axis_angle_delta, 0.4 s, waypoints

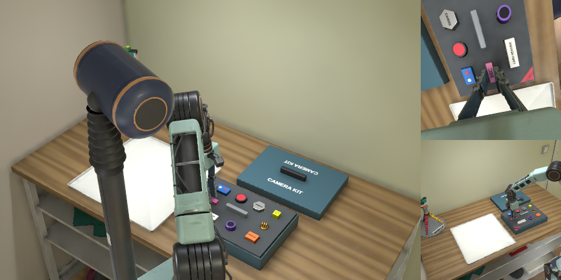R 400 401 85, 4 -15 -99, -97 -24 -1, 17. Base. Camera -465 -635 1307, 52 62 -59, 76 -65 -1

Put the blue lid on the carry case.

position: 0.0 0.0 0.0; gripper: 2.8
base: 0.0 0.0 0.0
